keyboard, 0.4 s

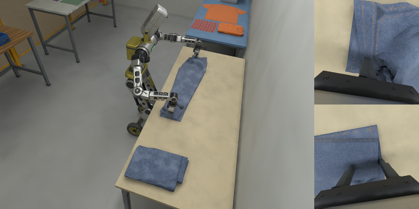R 186 1388 1241, 0 100 0, -32 0 -95, 73. L 510 1388 2125, 0 100 -1, -32 -1 -95, 0. Base. Camera 2205, 3 72 70, 100 -4 0

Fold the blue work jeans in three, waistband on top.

L> d5 w13
